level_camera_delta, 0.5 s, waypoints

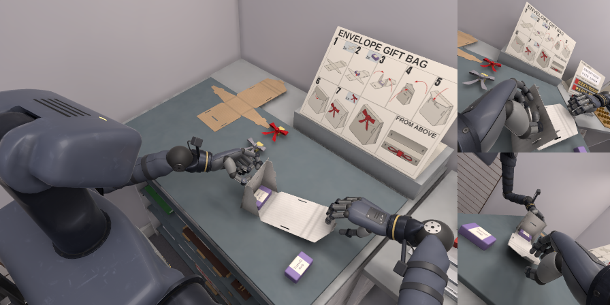R 225 782 464, -43 85 31, -68 -53 50, 29, tips 15 25 124, 21 69 125, 4 69 125, -12 70 121, -27 72 109. L 26 736 606, 75 37 -54, -59 0 -81, 14, tips 17 -26 106, 18 -67 107, 7 -44 74, -10 -40 66, -22 -39 59. Base. Camera 1652, -5 72 69, 100 7 0

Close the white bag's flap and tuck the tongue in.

R470496517500500500501t500500500i500500500m500500500r500500500l500500500 L500500496500500500499t500500500i500501500m500500499r500500500l501500499 B500500500
